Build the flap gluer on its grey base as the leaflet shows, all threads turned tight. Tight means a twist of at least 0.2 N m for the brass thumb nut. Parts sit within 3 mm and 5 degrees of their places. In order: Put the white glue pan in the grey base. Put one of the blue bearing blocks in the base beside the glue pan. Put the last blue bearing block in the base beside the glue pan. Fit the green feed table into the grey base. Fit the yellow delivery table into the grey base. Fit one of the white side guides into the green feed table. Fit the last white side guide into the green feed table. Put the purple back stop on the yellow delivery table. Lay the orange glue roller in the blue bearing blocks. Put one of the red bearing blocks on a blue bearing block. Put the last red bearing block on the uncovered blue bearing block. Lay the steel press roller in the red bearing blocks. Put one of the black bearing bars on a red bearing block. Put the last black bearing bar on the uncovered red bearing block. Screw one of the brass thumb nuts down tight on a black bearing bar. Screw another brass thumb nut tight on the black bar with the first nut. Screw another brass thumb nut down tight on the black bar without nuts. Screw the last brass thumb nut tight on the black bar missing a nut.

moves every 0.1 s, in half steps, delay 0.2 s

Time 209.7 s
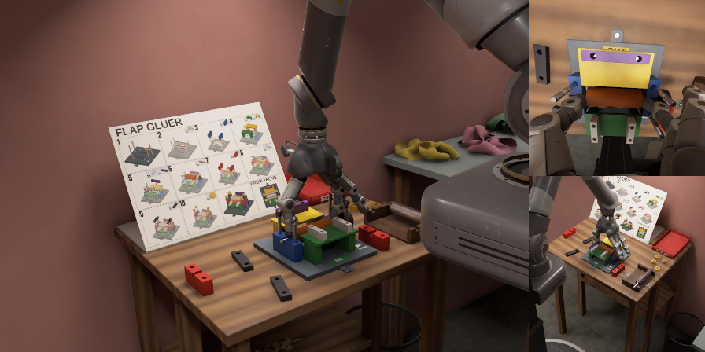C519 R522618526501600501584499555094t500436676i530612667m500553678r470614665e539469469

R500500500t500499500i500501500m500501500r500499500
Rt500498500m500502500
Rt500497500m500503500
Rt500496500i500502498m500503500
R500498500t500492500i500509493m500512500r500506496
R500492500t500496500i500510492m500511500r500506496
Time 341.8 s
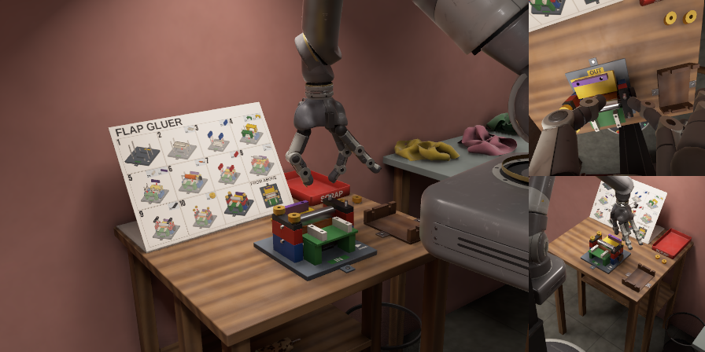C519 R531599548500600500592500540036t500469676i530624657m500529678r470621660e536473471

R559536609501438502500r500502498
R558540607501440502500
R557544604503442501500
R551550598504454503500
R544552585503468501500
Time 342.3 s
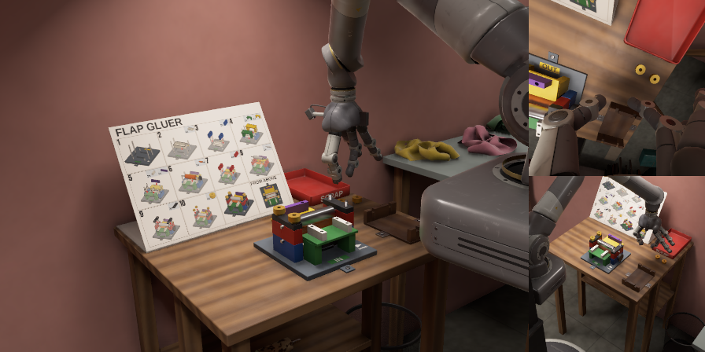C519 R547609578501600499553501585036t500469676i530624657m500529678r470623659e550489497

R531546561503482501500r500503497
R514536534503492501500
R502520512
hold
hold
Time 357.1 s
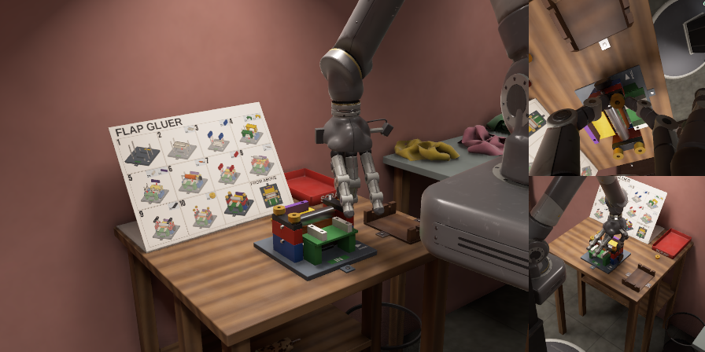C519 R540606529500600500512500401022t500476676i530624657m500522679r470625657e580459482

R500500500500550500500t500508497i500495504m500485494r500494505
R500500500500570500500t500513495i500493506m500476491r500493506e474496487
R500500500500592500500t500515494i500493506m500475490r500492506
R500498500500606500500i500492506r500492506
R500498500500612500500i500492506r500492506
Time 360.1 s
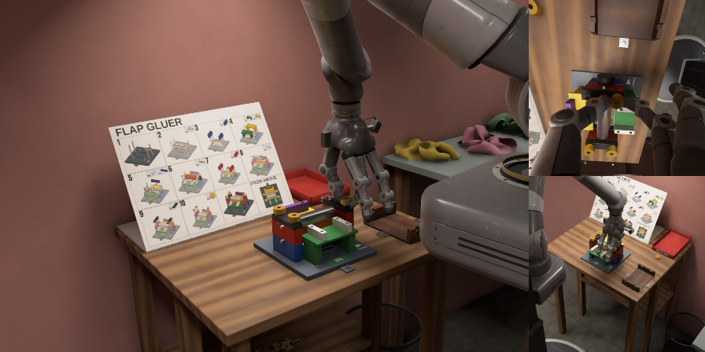C519 R540606529500600500539500408018t500478675i530595676m500520678r470594676e516483449

R500498500500596500500
R500498500500578500500
R500498500500544500500
hold
hold
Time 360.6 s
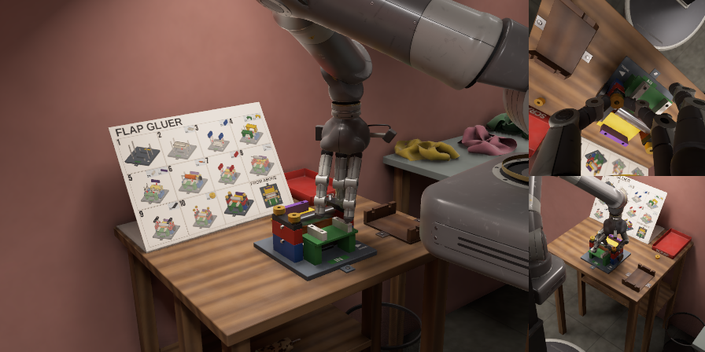C519 R540606529500600500452500412018t500478675i530595676m500520678r470594676e507495445

R500498500500496500500t500511496m500482493
R500498500500492500500t500504499m500494498
R500498500500478500500t500499500m500501500
R500498500500456500500t500498500m500502500
R502498499500426500500t500497500m500503500
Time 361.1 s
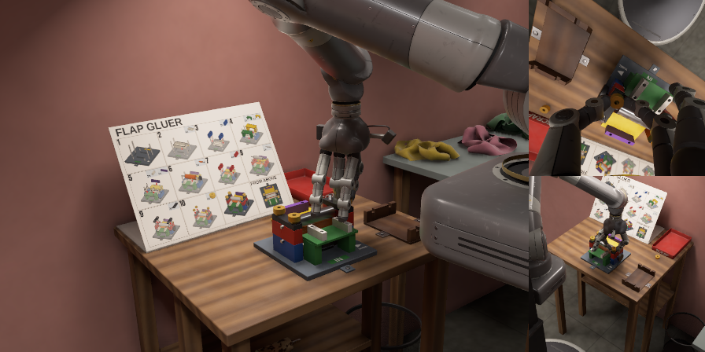C519 R539606529500600500454500411020t500477676i530595676m500520679r470594676e508494446

R502500499500400500500t500496500m500503500
R502500499500390500500i500504498m500504500r500504498
R503498501500390500500t500499500i500505497r500506498
R502498499500390500500i500515492m500501500r500517491
R500500500500390500500i500520488r500520488
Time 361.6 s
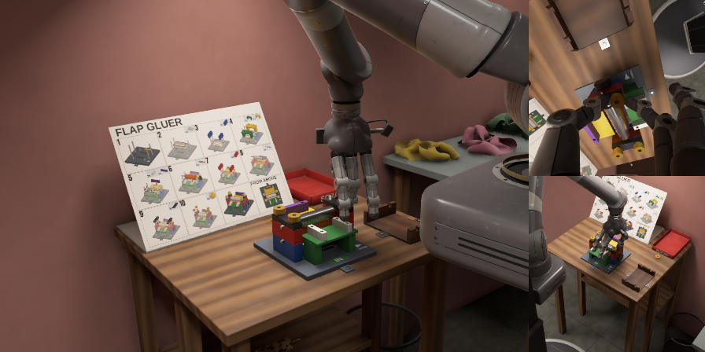C519 R540606529500600500536500407029t500473676i530597675m500525679r470596675e518481451

R500500500500388500500i500519488r500519488
R500498500500390500500i500513490m500499499r500512491
R500498500500390500500t500499500i500508494r500507494
R500500500500390500500r500504496
R499500498500388500500i500503498r500505496
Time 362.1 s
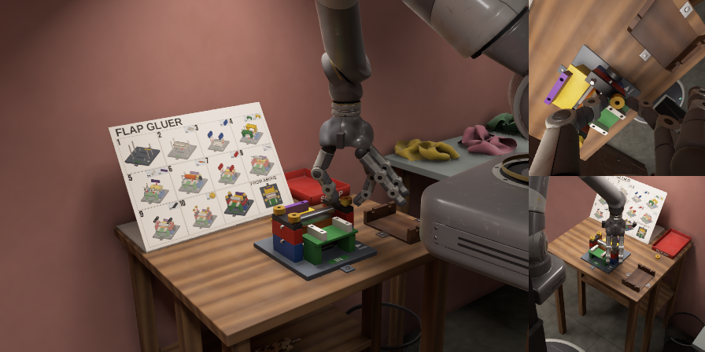C519 R540606529500600500599500487029t500473676i530621660m500525678r470620661e531469458

R499500498500390500500
R500498500500392500500r500505496
R500498500500390500500i500501499
R502500499498390501500
R502500499498390501500
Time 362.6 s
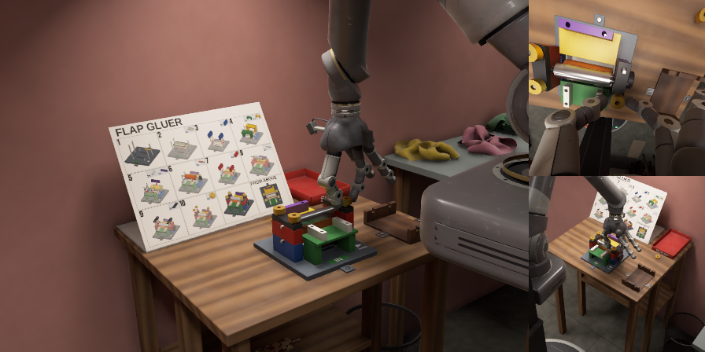C519 R539606529500600500558499581030t500472676i530623658m500525678r470624658e545462464

R500500500500390500500r500502498
R500500500500390500500
R500500500500390500500
R501498502500390500500
R502500499498390501500
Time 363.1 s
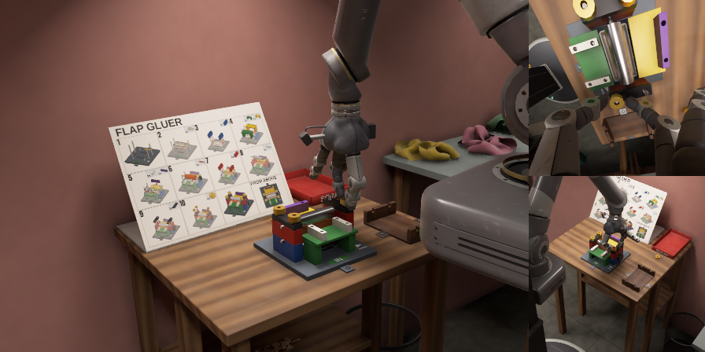C519 R539606529500600500456500590030t500472676i530623658m500525678r470623659e556459470

R500500500498390501500e529498516
R501500502500390500500
R499500498500390500500
R500500500500392500500
R501500502500390500500
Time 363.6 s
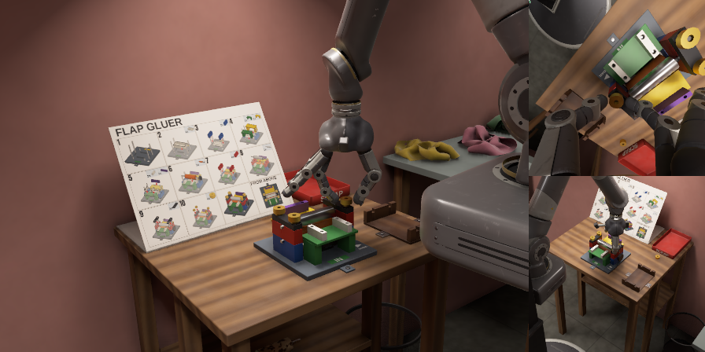C519 R539606529500600500400500503030t500472676i530623658m500525678r470623659e565458475

R500500500500390500500
R500500500500390500500
R500500500500390500500
R500500500500392500500
R502500499500406500500
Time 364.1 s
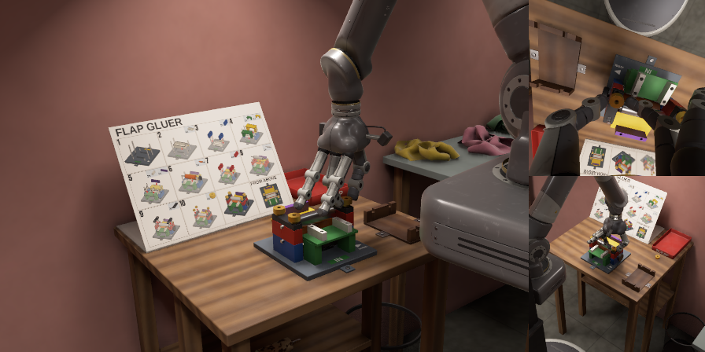C519 R539606529500600500450500413030t500472676i530623658m500525678r470623659e575459480

R500500500498426501500
R500500500498458501500
hold
R499500498500500500500
hold
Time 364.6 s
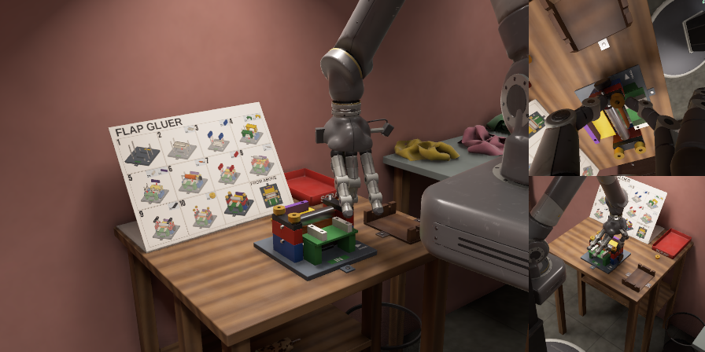C519 R540606529500600500515500401030t500472676i530623658m500525678r470623659e581460483

Rt500505500m500496500r500502498
R500500500500506500500t500506500
R500500500500512500500m500496500
R500500500500520500500t500506500m500501500
R500500500500532500500t500504498i500501499m500495498r500502498
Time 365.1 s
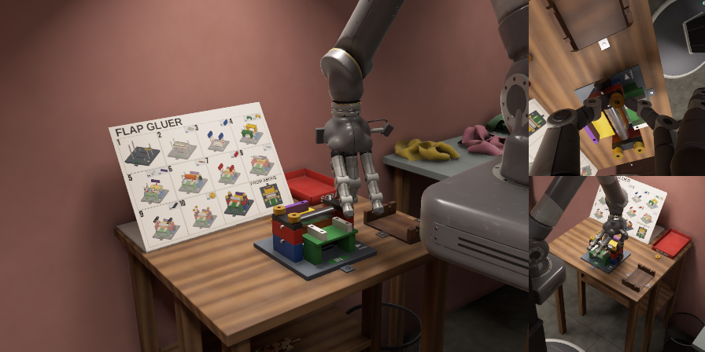C519 R539606529500600500512500401023t500476676i530623658m500522678r470622659e580459483

R500500500500552500500t500509496i500498502m500485495r500499501
R502500499500570500500t500514494i500494505m500477491r500495504
R502500499500590500500t500514494i500491507m500477491r500492506e465494482
R500500500500606500500t500515494i500491507m500477491r500492506
R499500498499614498500i500494504r500492506
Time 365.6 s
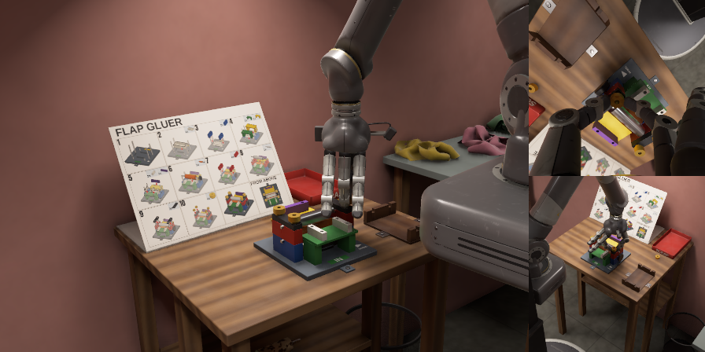C519 R539606529500600500464500407020t500478676i530618663m500521677r470618663e575459480

R502500499499614498500i500498502r500492505
R499500498500614500500i500499500r500493504
R499500498502614499500
R499500498500612500500i500498501r500494503
R499500498500612500500i500494504r500493504
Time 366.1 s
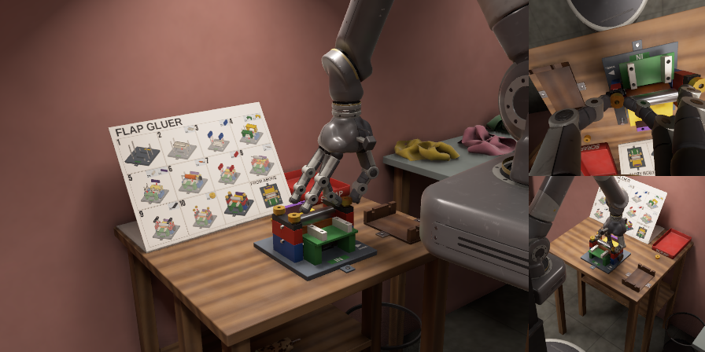C519 R540606529500600500401500490019t500478675i530607670m500520677r470606671e565458475

R499500498499614498500
R497500499499614498500i500496502r500495502
R497500499500614500500i500499500
R497500499500612500500
R497500499500614500500i500498501r500498501e454510475
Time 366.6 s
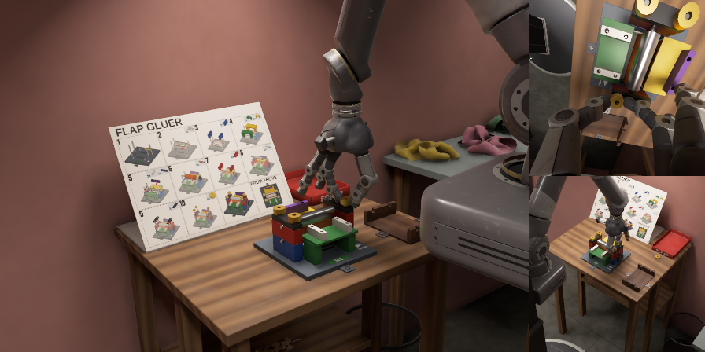C519 R540606529500600500446500584019t500478675i530601674m500520677r470597675e555459470

R497500499500614500500
R497500499500612500500i500496502
R498500501500612500500
R498500501500614500500
R496500502500614500500
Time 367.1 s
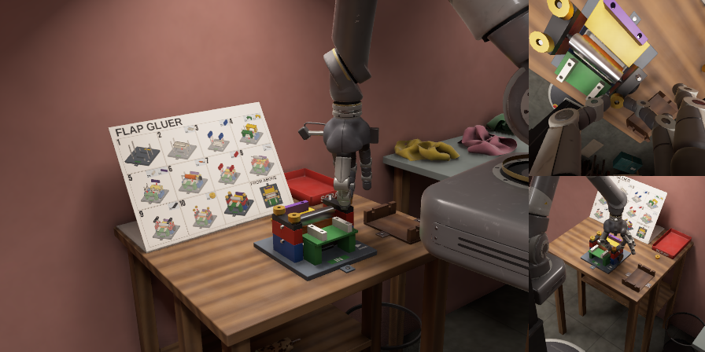C519 R540606529500600500551500586019t500478675i530599675m500520677r470595676e543463464

R499500503499614498500i500498500
R499500503499614498500
R499500503502612499500i500498501
R499500503502614499500
R501500502500614500500
